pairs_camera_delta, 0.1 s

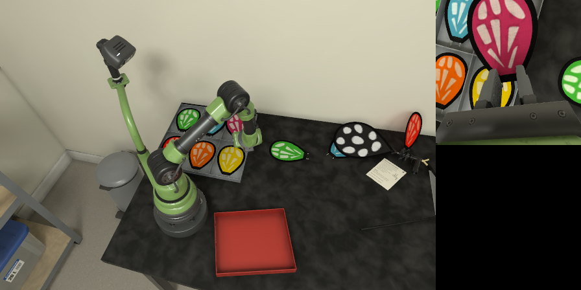R 97 -26 1030, -5 -2 100, 99 -16 4, 26. Camera 868, -7 -63 -77

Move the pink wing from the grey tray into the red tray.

position x=+14 y=+31 z=-31 rotation rx=+1.0 ry=-10.7 rz=-12.1 grip=-6
